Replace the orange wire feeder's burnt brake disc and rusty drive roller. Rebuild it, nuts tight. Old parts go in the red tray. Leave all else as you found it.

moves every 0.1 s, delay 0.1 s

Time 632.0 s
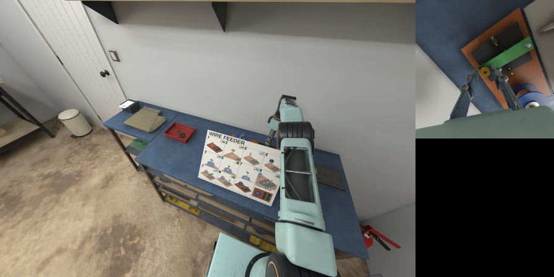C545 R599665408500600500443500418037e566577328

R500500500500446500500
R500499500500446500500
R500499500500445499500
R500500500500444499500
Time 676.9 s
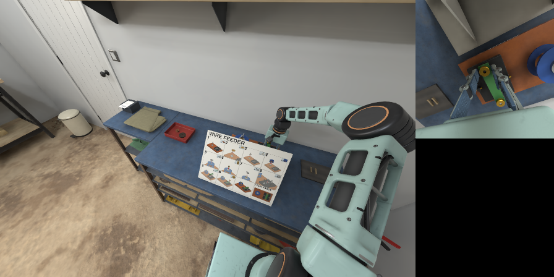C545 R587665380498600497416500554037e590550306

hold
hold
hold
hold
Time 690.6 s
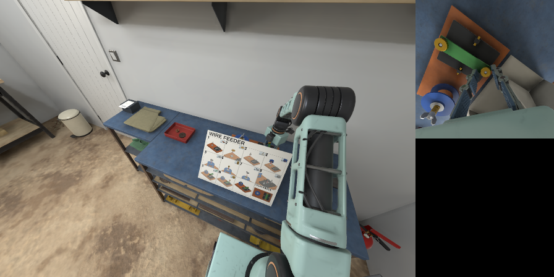C545 R587665380498600497553498415037e562544317

R500500500501473501500
R500500500500488500500
hold
hold
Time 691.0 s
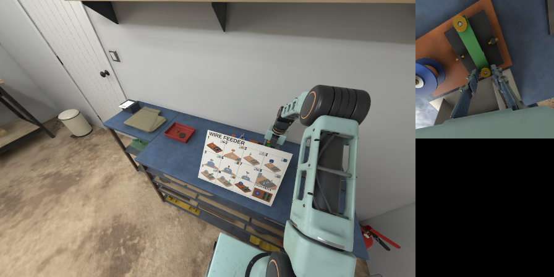C545 R587665380498600497584500446037e565544315

R500500500500501500463
hold
R500500500500500500500
hold
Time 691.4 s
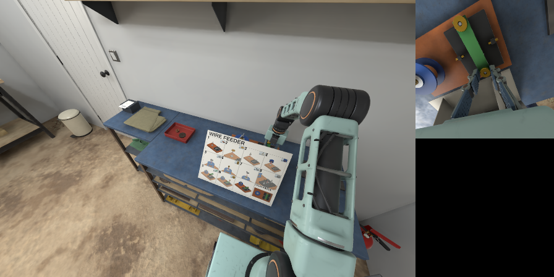C545 R587665380498600497584500445026e565544315

hold
hold
R499500501500502500500
R499500501500515500500
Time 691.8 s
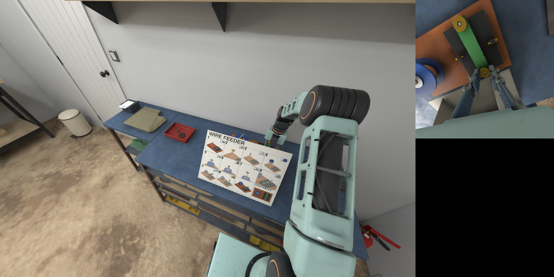C545 R587665380498600497584500445026e565544315

R499500500500530499500
R499500501499542499500
R499500501499551499500
R498500501498554498500
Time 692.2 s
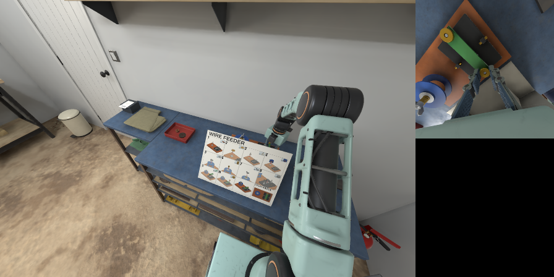C545 R587665380497600497556499417026e562544316

R498500501498555498500
R498501501498555498500
R498501502498554498500
R498501502498555498500
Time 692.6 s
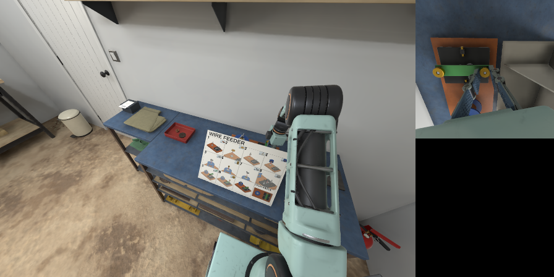C545 R587665380498600498467497406026e553545320

R498501502498555499500
R498501502498556499500
R498501502499554499500
R498501502499548499500
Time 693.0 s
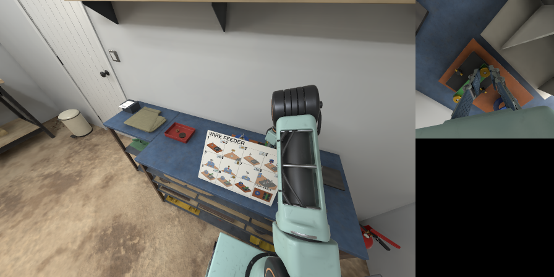C545 R587665380498600497413497451026e548547322

R498501502499538499500
R499501502499522499500
hold
hold
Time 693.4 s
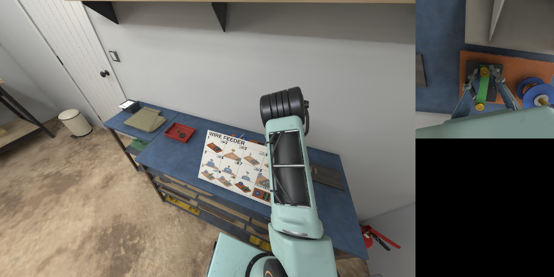C545 R587665380498600496400498503026e544549323

R499501501501502501518
hold
hold
hold
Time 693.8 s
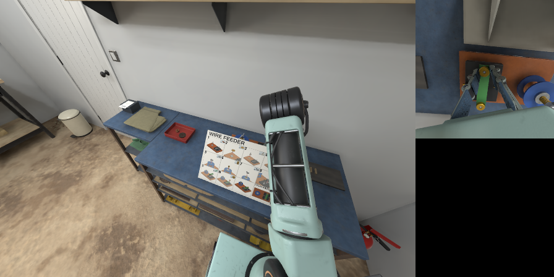C545 R587666380498600497400498505034e544549323

R501498500
R500493500
R500486500
R500475499
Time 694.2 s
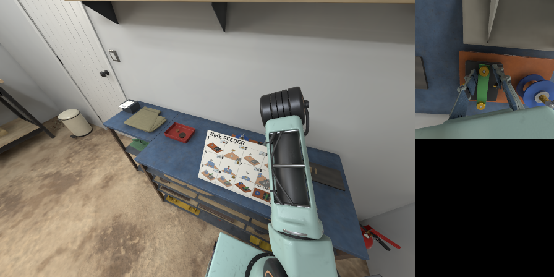C545 R587664380498600497400498505044e544549322

R500464499
R500456500
R500455500
R500456500499500500500
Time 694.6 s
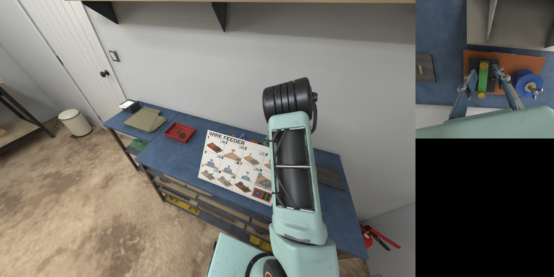C545 R587650380498600497400498505044e543541318

R500458500
R500467500
R500479500
R500488500
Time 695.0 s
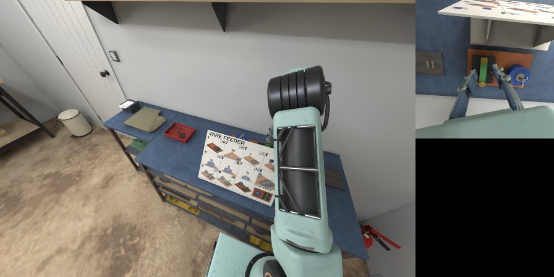C545 R587632380498600497400498505044e542535313

R500492500
hold
hold
hold
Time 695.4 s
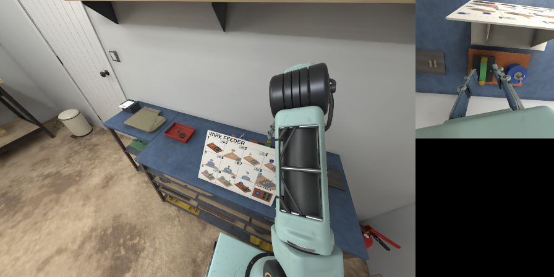C545 R587628380498600497400498505044e542534312

R500500500
hold
hold
hold
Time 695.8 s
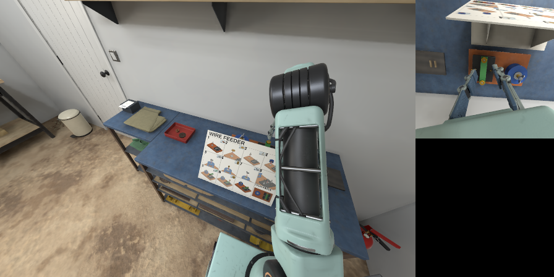C545 R587628380498600497400498505044e542534312

hold
hold
hold
hold
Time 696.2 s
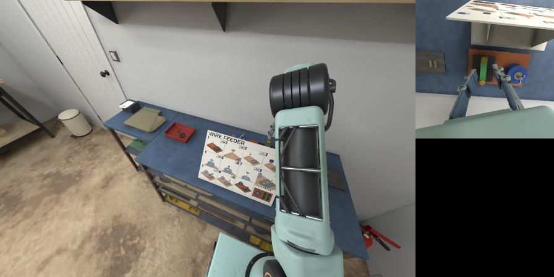C545 R587628380498600497400498505044e542534312

done
